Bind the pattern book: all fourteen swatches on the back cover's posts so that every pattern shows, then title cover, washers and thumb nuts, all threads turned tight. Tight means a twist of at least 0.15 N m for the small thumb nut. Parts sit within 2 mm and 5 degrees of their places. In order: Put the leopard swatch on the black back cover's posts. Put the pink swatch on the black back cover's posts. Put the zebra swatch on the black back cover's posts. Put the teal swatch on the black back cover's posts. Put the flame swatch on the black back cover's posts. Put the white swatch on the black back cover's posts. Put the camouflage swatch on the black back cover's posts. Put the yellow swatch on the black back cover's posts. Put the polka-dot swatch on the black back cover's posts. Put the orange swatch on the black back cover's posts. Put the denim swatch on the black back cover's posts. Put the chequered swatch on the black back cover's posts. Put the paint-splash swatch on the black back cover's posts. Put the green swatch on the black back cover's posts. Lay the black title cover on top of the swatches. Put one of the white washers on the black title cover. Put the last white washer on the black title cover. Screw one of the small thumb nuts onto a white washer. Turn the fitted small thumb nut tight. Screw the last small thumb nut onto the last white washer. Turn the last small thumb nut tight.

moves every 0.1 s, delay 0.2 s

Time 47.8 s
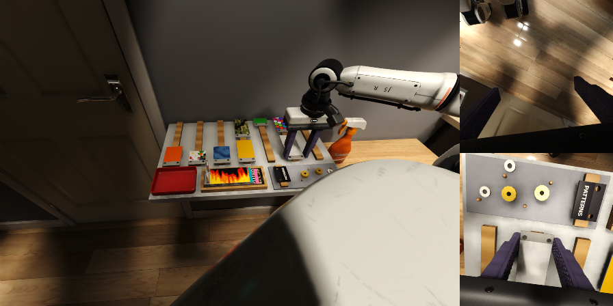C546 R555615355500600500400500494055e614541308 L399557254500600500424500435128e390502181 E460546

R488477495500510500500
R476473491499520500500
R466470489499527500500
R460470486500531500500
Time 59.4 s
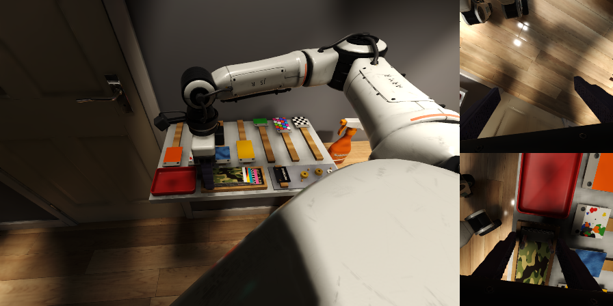C546 R486611331500600500494500600068e560537342 L399558254500600500424500435128e390502181 E460546

R500475500500485500500e502489499
R501471501500478500500
R504471504500474500500
R510477507500472500500
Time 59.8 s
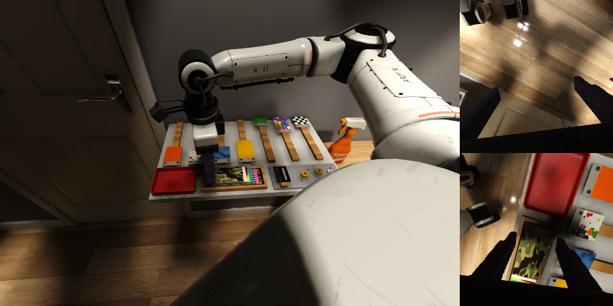C546 R486600331500600500472500596068e561532342 L399558254500600500424500435128e390502181 E460546

R519487514500471500500
R529498521500470500500
R533503525500468500500
R533504525500468499500
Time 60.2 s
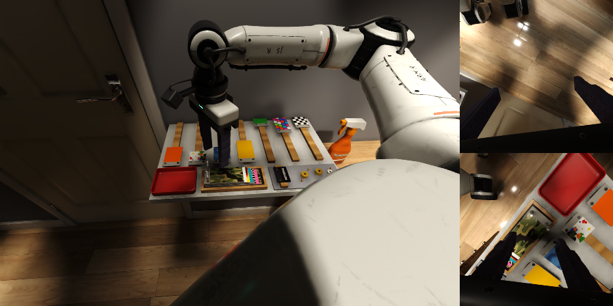C546 R494594337499600500433500574068e570532340 L399558254500600500424500435128e390502181 E460546

R531506523500468499500
R529510521500468500500e524505490
R524519518501469500500e520505491
R519526514501470499500e515506493
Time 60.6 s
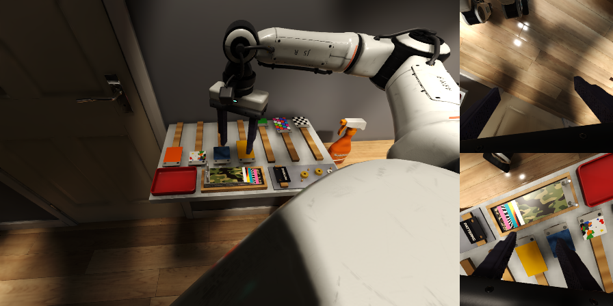C546 R510598349499600500404499527068e583535335 L399558254500600500424500435128e390503181 E460546

R512525509500475499500
R506520505500483500500
R503512502501491500500
hold
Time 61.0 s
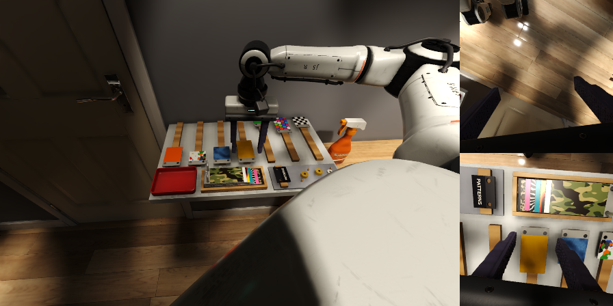C546 R514608352500600499400500496068e587538333 L399558254500600500424500435128e390502181 E460546

hold
hold
R500508500
R500516500
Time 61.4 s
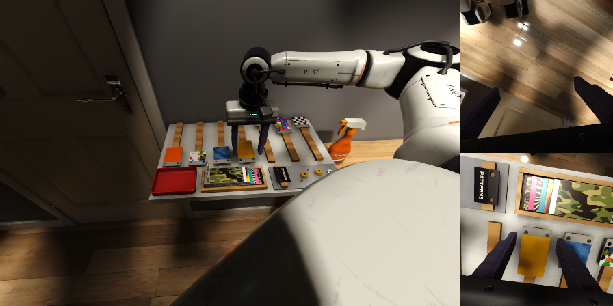C546 R515608352500600500400500494068e587538333 L399558254500600500424500435128e390502181 E460546

R500517500
R500512500
R500506500
hold
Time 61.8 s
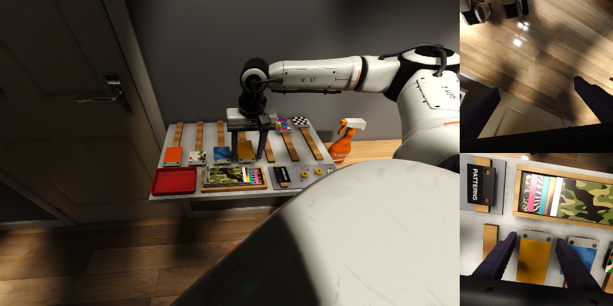C546 R515615352500600500400500494068e587539333 L399558254500600500424500435128e390502181 E460546

hold
R500500500500501500476
hold
hold
hold
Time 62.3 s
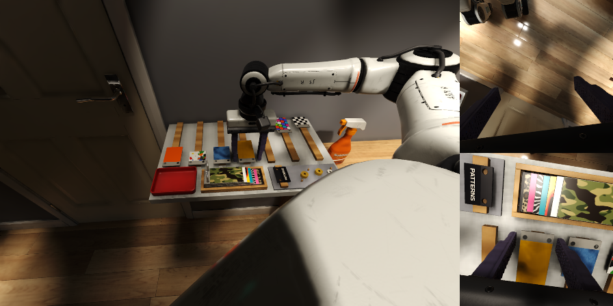C546 R515615352500600500400500495061e587539333 L399558254500600500424500435128e390502181 E460546

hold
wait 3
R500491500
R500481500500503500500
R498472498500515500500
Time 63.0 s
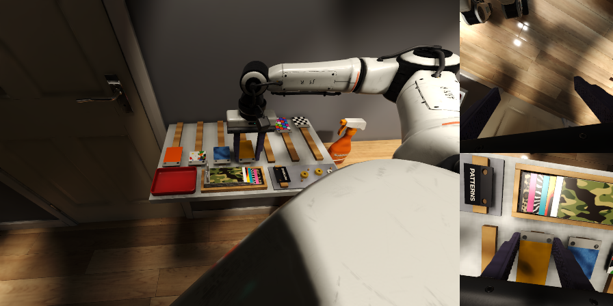C546 R515614352500600500400500495055e587539333 L399558254500600500424500435128e390502181 E460546

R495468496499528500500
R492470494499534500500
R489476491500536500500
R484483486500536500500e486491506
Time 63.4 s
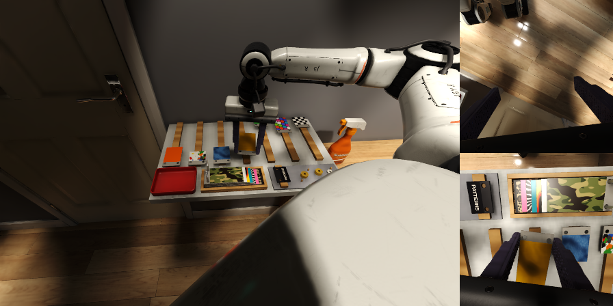C546 R513602351500600500403500524056e586537334 L399558254500600500424500435128e390502181 E460546

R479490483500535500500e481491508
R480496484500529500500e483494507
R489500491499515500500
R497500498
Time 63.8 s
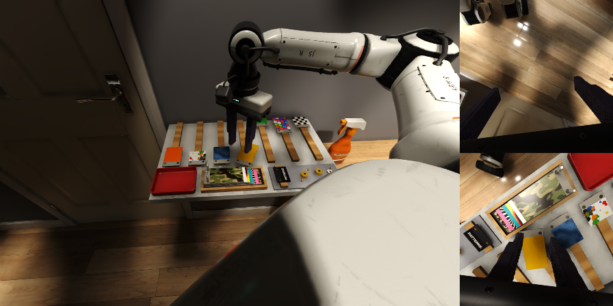C546 R505596345500600501429500570044e579533337 L399558254500600500424500435128e390502181 E460546

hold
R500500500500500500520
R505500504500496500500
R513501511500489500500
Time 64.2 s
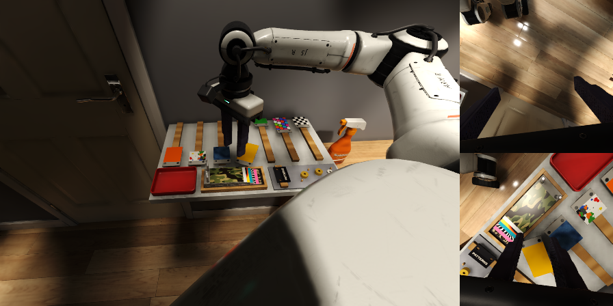C546 R504596343500600500435500576044e578533337 L399558254500600500424500435128e390502181 E460546

R520509516500480500500
R522522518500471500500
R516528514500472500500
R507527507500480500500
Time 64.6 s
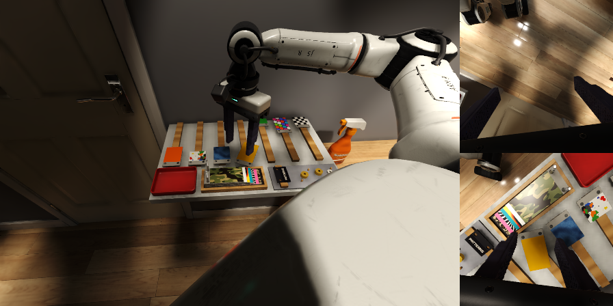C546 R510599349500600500419500559064e585536334 L399558254500600500424500435128e390502181 E460546

R502518502501488500500
R500507500
hold
hold
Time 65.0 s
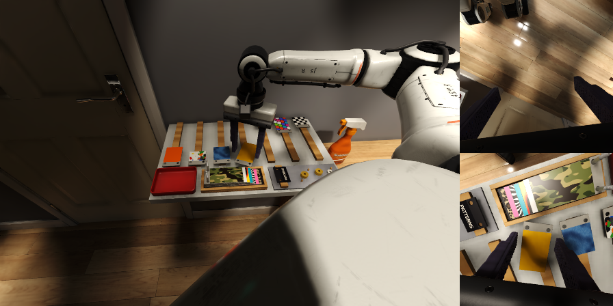C546 R513608351500600500406500535064e586538334 L399558254500600500424500435128e390502181 E460546

R500509500
R500517500
R500516500
R500511500
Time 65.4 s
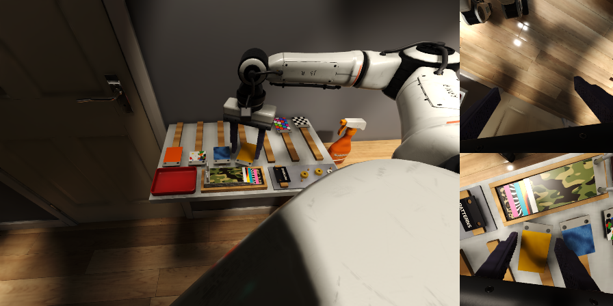C546 R513612351500600500406500535064e586539334 L399558254500600500424500435128e390502181 E460546

R500506499
R500502500
hold
R500500500500500500480
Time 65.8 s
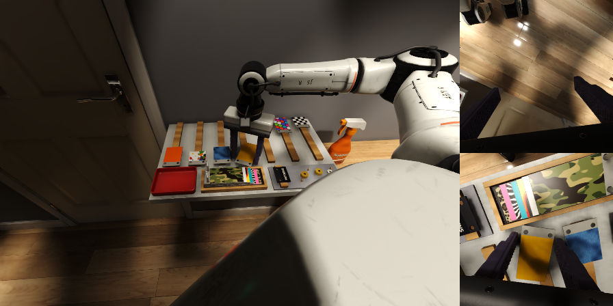C546 R513615351500600500406500535064e586540334 L399558254500600500424500435128e390502181 E460546

hold
hold
hold
hold
hold
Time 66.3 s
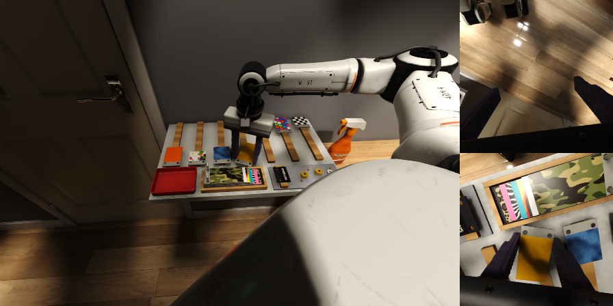C546 R513615351500600500406500535055e586540334 L399558254500600500424500435128e390502181 E460546

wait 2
R500492500
R499482500500502500500
R499472499500513500500
R497466497499524500500e499489500
R492467493499530500500
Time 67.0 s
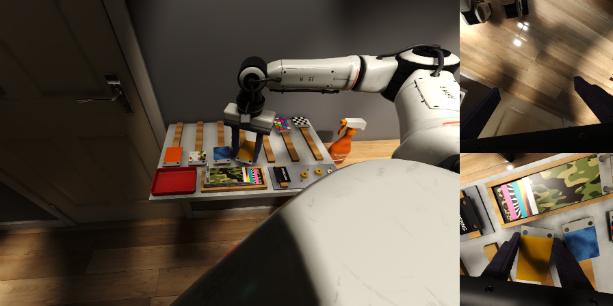C546 R513608351500600501410500543055e586538334 L399558254500600500424500435128e390502181 E460546

R486473488500533500500
R479484480500533500500
R473493475500533500500
R469498472499534500500
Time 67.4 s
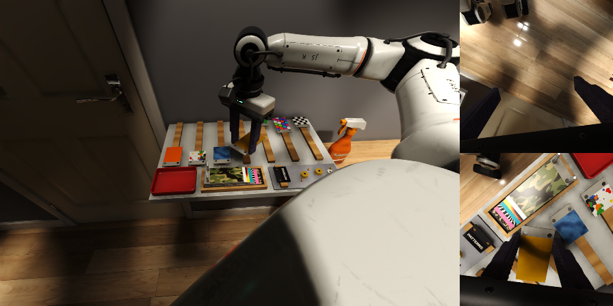C546 R508597347500600500436499577055e581534336 L399558254500600500424500435128e390502181 E460546

R468501471499533500500e469493510
R473502476500527500500e474491507
R481501483500519501500e481495504
R490500491500510501500
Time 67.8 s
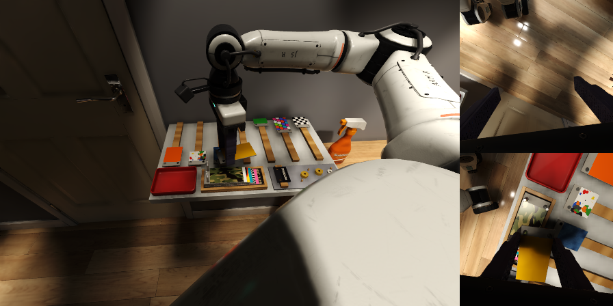C546 R495596335501600500480500598055e568531340 L399558254500600500424500435128e390503181 E460546

R497500497500504501500
hold
hold
hold
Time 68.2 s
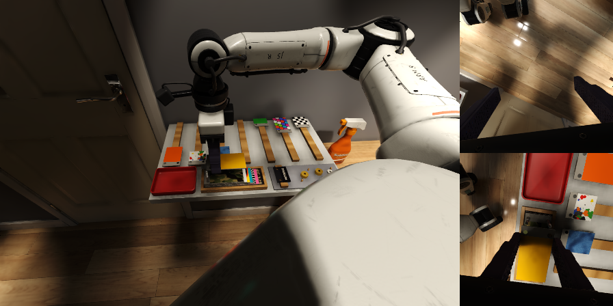C546 R491596331500600500494500600055e566531341 L399558254500600500424500435128e390502181 E460546

R496502500
R491505500
R492506499
R496505499
